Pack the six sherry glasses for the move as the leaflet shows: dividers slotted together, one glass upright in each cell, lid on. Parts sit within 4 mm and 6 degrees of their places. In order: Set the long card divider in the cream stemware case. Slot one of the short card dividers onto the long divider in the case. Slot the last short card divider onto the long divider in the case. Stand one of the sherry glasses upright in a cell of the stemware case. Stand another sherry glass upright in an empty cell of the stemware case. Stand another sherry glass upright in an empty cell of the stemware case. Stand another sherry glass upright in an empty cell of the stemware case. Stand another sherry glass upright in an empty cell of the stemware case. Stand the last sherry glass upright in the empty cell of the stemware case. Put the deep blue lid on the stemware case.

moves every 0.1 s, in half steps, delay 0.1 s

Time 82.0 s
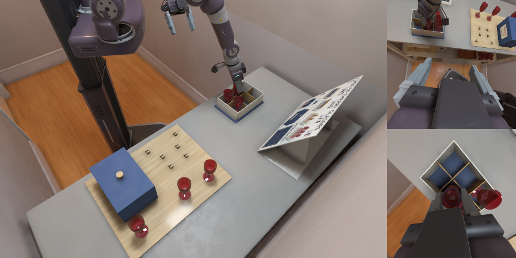C552 R556692459531595503515498401047e501578451 L489640497530573439417489445094e465528533

R496504499
hold
hold
R498502500500500502510
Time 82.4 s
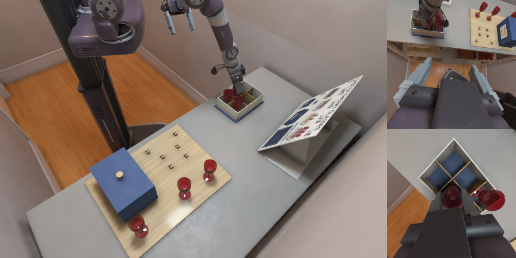C552 R556692459532595503515499401047e501578451 L489640497530573439417488445094e465528533

R498502500500500502508
hold
R498496500
R498484500
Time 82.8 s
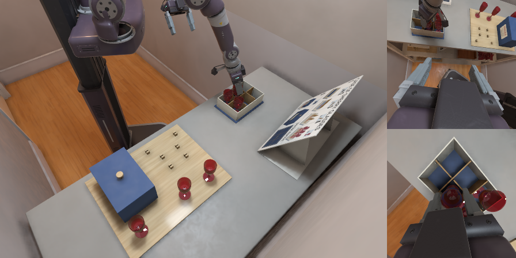C552 R556693459531595504515499401055e502578451 L489640497530573439417488445094e465528533

R498464500
R492452484500502500500
R480454453500510500500
R471466427500516500514
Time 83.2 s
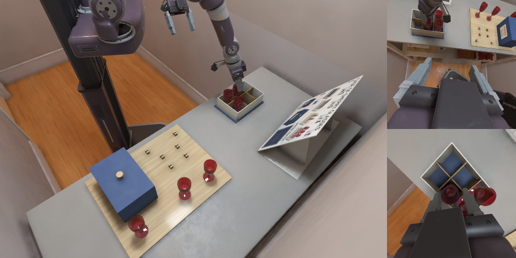C552 R554684454531595503512499401055e500570449 L489640497530573439417488446094e465528533

R465478410500520500500
R461490401500524500500
R460496397500526500500
R462498396500526500500
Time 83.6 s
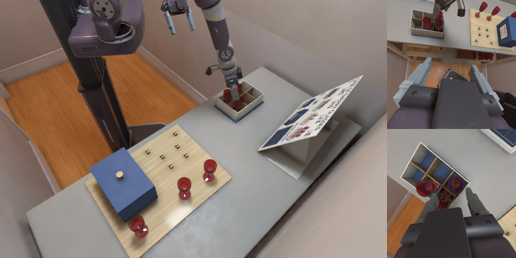C552 R546681434532595498495500400069e497564437 L489640496530573439417488446094e465528533

R462498396500526500500
R462498396498526500500e462506446 Le502500500
R461498394498528500500e454512450 Le504500499
R461496394498528500500
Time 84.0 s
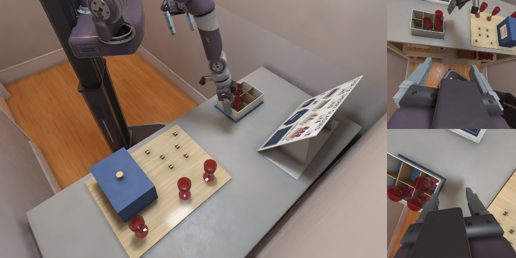C552 R538682413531595492476500403069e491564426 L489640496530573439417489445094e465528533

R461496394498528500500
R459498395498530499500
R459498395500530498500
R459496395500528500500
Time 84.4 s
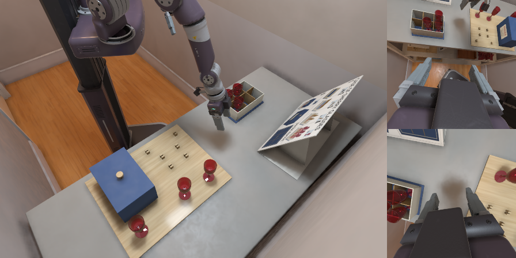C552 R530681391529595485455500411069e485564414 L489640496530573439417488445094e465528533

R459496395498528500500
R459496395498528500500
R457496395498526500500
R458496399498524500500
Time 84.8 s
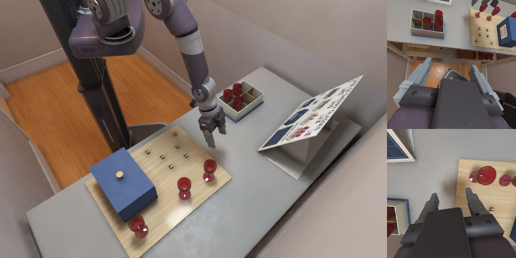C552 R521681370525595480439499421069e481565402 L489640496530573439417488445094e465528533

R463496408498522499500
R467496428498518499500
R477496450500512500500
R486496470500508500500
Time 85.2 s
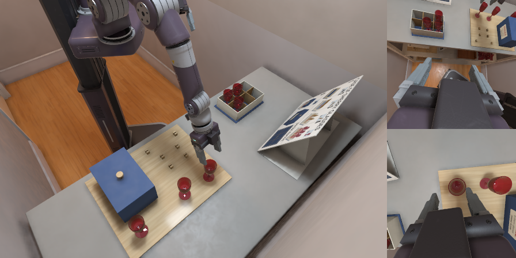C552 R516681354523594476429499430069e477567395 L489640496530573439417489445094e465528533

hold
R495496497
hold
hold
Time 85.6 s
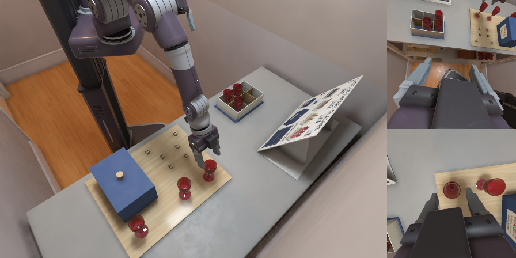C552 R515681353522594476428499431069e476567394 L489640496530573439417488445094e465528533

hold
hold
hold
R501512498
R505526495500500498500e513522486
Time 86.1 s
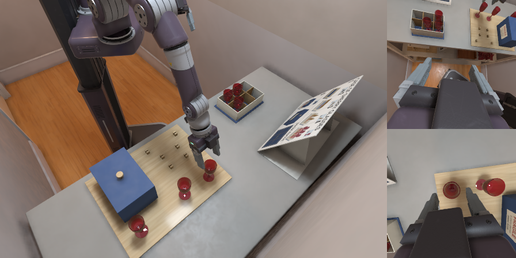C552 R515682352522594476428499431069e477569394 L489640496530573439417489445094e465528533

R505534495e513528486
R506534492e508536492 Le500500500
R504528493
R503518497
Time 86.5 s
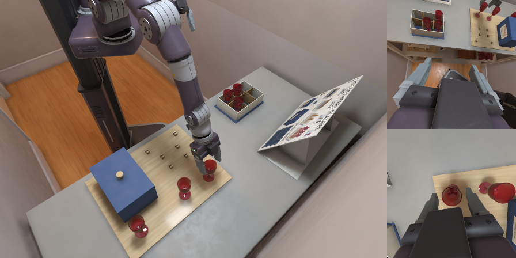C552 R517690350523594476428500431069e479575391 L489640496530573439417488445094e465528533

R500508500
hold
R498498500
R499498502500500498476
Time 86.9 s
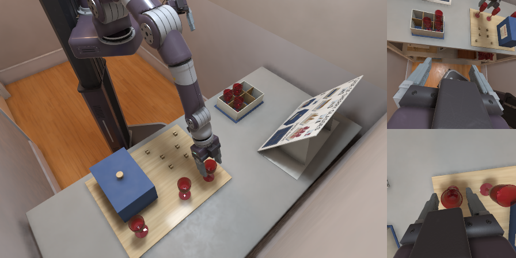C552 R517691350523594476428500431069e479577391 L489640496530573439417489445094e466528533

hold
hold
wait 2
R498498500500500500495
hold
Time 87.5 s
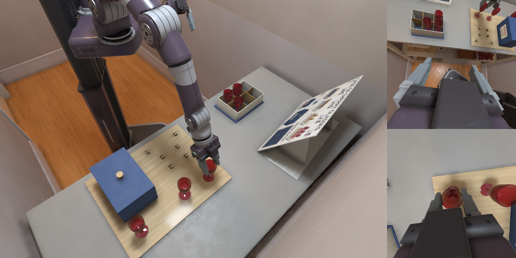C552 R517691350523594476428500431048e479577391 L489640496530573439417489445094e466528533

hold
R498474500
R501452506498498500500
R513442528500492500500
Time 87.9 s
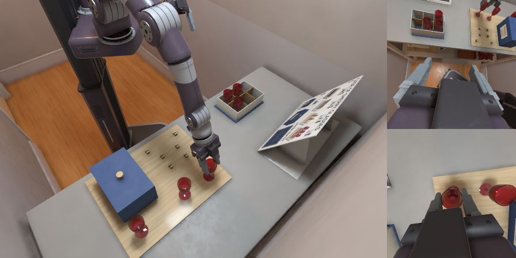C552 R517688350524594475428500431048e479575391 L489640496530573439417489445094e466528533

R528442555500486500500
R541450574500482500500
R549462587500478502500
R552470594500476502500
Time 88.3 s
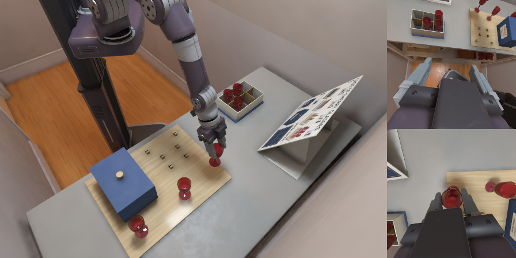C552 R525676364526594478438499422048e482563400 L489640496530573439417488445094e466528533

R553474596500474500500
R550476599502474500500
R548474601502474500500
R546474602502474500500
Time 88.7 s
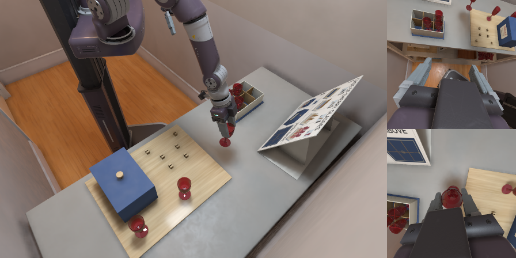C552 R535672382529594483451499413048e486559409 L489640496530573439417489445094e465528533

R546476602500474500500
R544476602500474500500
R542476603502474500500
R538476604502474500500
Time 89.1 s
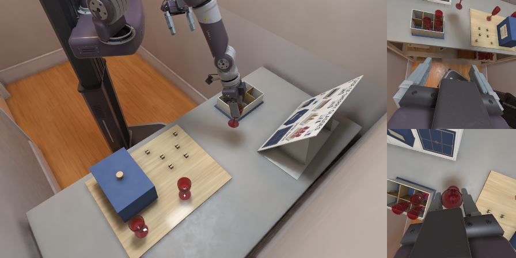C552 R546666405532594489471499404048e490554423 L489640496530573439417489445094e465528532

R538476604502474500500
R536474604502474500500
R534474605500476500500
R533474605500476500500
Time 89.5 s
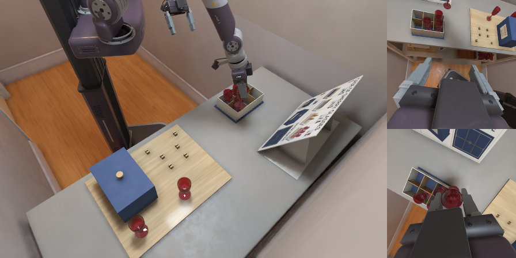C552 R555662427533594495489499401048e493552434 L489640496530573439417489445094e465528532

R533474605502476500500
R530478604502476500500
R530480604502476500500
R529486606502478500500
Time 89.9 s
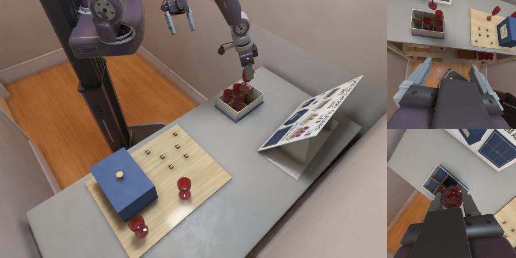C552 R562657449533594501507499400048e495552445 L489640497530573439417489445094e465528532

R528496604502478500500
R522516589502482500500
R517534570501486498500
R511536543501492498500
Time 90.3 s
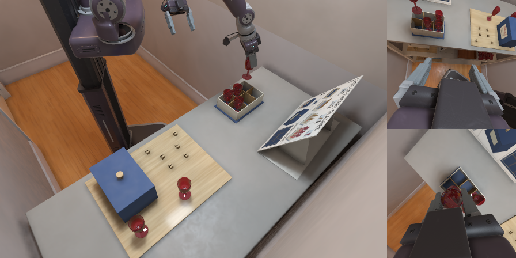C552 R567661468533594506520499402048e498558454 L489640497530573439417489445094e465528532

R502530518500496500500
R499516504
hold
hold
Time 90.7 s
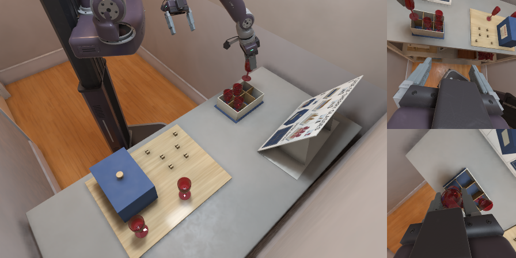C552 R568665470532594506522499402048e500562456 L489640497530573439417489445094e465528533

hold
hold
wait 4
R496496499
hold
